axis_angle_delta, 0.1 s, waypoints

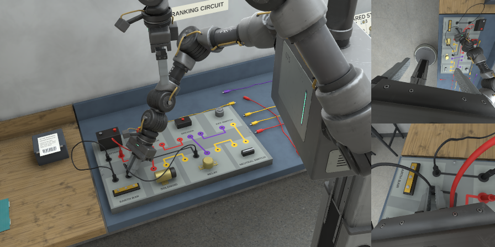R 603 -273 51, 53 36 -77, 56 -83 -1, 12. L 451 -79 590, 0 0 -100, 0 -100 0, 110. Base. Camera 470 828 1135, -6 -78 -63, -99 12 -5

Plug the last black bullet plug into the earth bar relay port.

right position: 0.0 -0.1 0.2; rotation: 0.51 -0.85 -0.10 0.1; gripper: 2.8
left position: 0.0 0.0 0.0
base: 0.0 0.0 0.0
